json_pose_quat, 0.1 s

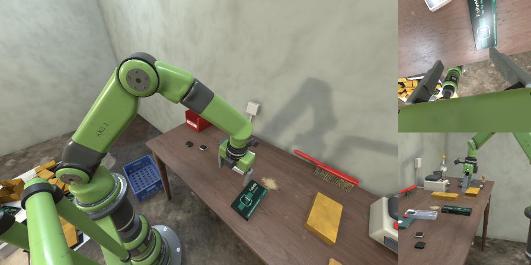R 391 -271 178, 12 1 -99, 0 -100 -1, 104. Camera 61 -418 640, 55 56 -61, 71 -70 0
{"arm": {"position": [0.391, -0.271, 0.178], "rotation": [0.004, -0.998, 0.000, -0.060], "gripper": 0.104}}

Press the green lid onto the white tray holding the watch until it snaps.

{"arm": {"position": [0.413, -0.310, 0.149], "rotation": [-0.002, -0.995, -0.001, -0.097]}}
